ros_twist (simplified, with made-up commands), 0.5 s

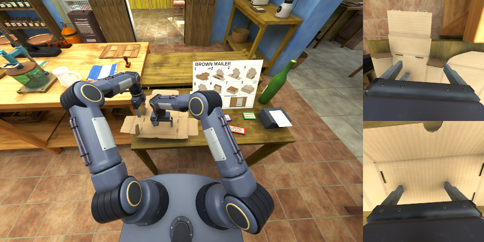R 499 146 15, 1 0 -100, 0 100 0, 110. L 574 292 83, -15 0 -99, 99 -1 -15, 110. Base. Head 2 54. Camera 44 3 705, 58 2 -81, 4 -100 0

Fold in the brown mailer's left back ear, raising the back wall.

right_twist: {linear: {x: 0.000, y: 0.000, z: 0.000}, angular: {x: 0.00, y: 0.00, z: 0.00}}
right_gripper: {position: 0.110}
left_twist: {linear: {x: -0.098, y: 0.001, z: 0.026}, angular: {x: 0.00, y: 0.05, z: 0.00}}
left_gripper: {position: 0.109}
cmd_vel: {linear: {x: 0.000, y: 0.000}, angular: {z: 0.000}}
head: {pan: 0.00, tilt: 0.00}
